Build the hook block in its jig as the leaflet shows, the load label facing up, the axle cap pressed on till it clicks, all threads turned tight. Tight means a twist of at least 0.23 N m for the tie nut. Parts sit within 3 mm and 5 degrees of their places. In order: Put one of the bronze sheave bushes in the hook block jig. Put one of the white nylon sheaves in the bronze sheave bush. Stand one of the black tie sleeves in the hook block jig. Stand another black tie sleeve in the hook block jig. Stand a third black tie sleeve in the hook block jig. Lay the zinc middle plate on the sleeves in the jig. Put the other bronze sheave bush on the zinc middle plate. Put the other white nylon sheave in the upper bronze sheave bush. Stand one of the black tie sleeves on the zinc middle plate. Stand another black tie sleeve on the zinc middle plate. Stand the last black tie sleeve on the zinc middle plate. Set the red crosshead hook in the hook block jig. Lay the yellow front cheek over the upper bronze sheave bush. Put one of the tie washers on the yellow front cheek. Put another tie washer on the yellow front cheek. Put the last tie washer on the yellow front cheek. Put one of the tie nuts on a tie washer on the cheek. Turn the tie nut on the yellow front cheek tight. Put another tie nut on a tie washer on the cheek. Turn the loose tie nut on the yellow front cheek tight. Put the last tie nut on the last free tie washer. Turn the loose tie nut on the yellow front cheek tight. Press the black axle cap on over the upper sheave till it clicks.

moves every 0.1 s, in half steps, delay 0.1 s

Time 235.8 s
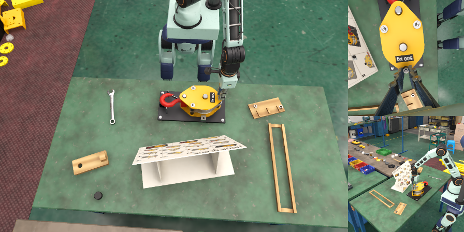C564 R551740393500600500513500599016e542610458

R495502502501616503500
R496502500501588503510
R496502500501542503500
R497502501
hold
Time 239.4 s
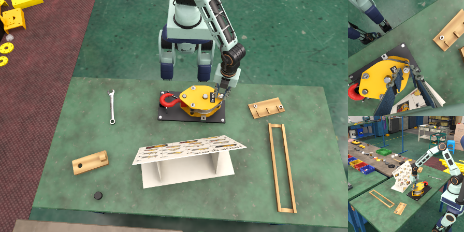C564 R551740393500600500594500467027e507614445

hold
hold
hold
hold
hold
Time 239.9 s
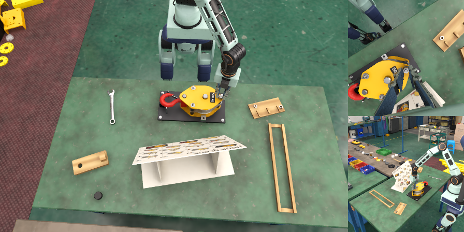C564 R551740393500600500594500467017e507614445

hold
R500500500500528500500
R499500502500574500500
R497500501500604500500
R497500501499612502500
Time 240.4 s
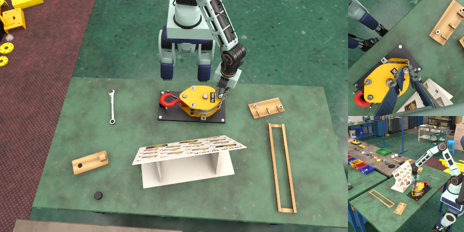C564 R551740393500600500583500444016e509613446

R497500501499614502500
R497500501499614502500
R497502501499616502500
R497502501499614502500
R497502501500616500500
